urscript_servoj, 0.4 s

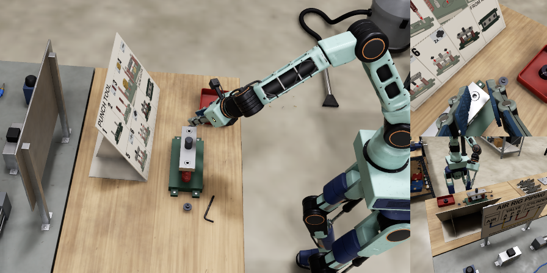R joints 13 29 27 98 -64 48 -95, 653 -64 1091, 45 -44 -78, -61 -79 10, 28. Torso joints 397. Base. Camera 739 1086 2410, -6 -63 -77, -100 0 8
servoj([0.2332, 0.5053, 0.4650, 1.7052, -1.1105, 0.8445, -1.6588])
rq_move(203)
set_torso([0.397])
set_base([0.000, 0.000, 0.0000])

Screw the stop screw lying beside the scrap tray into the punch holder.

servoj([0.4315, 0.6704, 0.5500, 1.3582, -0.7758, 1.0640, -2.1725])
set_base([0.000, 0.000, 0.0001])
